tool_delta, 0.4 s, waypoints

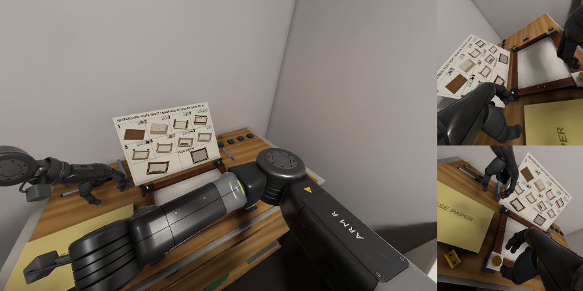R -177 420 168, 0 100 0, -23 0 97, 33, tips 16 23 125, 24 71 126, 6 71 125, -10 40 66, -22 39 59. L -347 398 287, 0 100 0, -61 0 -79, 51, tips 15 -13 124, 24 -80 126, 6 -80 126, -10 -40 66, -21 -39 60. Base. Head 0 30. Camera 533, 0 58 81, 100 0 0

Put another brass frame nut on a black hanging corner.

R500500498500500500501t500500500i500500500m500500500r500500500l500500500 L500500500t500500500i500501500m500501500r500500500l500500500 B500500500 E499500
